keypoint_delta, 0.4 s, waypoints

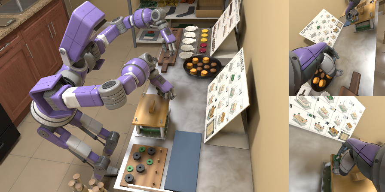R 26 839 946, 0 100 0, 79 0 -62, 12, tips 17 28 106, 18 66 108, 6 45 65, -10 42 57. L 64 785 1297, 0 100 -1, -52 1 85, 42, tips 15 -18 125, 23 -76 125, 6 -75 126, -10 -40 66. Base. Camera 936, -7 65 76, 99 10 0

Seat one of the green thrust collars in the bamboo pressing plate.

R500500500496500503503500497t500498500i500503500m500500501r500499501 L500500500498500504502500496t500500500i500500500r500500499 B500500500
